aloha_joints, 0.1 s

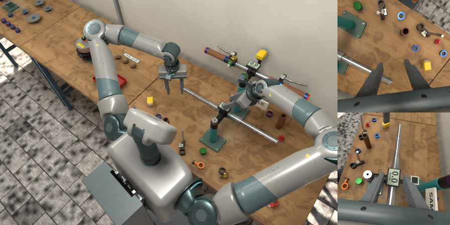R joints 122 27 -116 108 -44 42 -38, 536 38 270, -7 57 -82, 99 12 0, 51. L joints 136 57 -124 132 -68 79 -69, 429 292 240, 0 0 -100, -71 71 0, 57. Torso joints 713. Base. Camera -110 -372 1279, 34 47 -82, 73 -68 -9
[2.377, 0.998, -2.167, 2.310, -1.193, 1.384, -1.207, 0.45, 2.123, 0.468, -2.029, 1.890, -0.775, 0.736, -0.658, 0.40, 0.713, 0.000, 0.000, 0.000]

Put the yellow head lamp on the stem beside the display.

[2.305, 1.189, -2.169, 2.338, -1.321, 1.462, -1.284, 0.45, 2.194, 0.538, -2.058, 1.940, -0.782, 0.822, -0.656, 0.40, 0.714, 0.000, 0.000, 0.000]
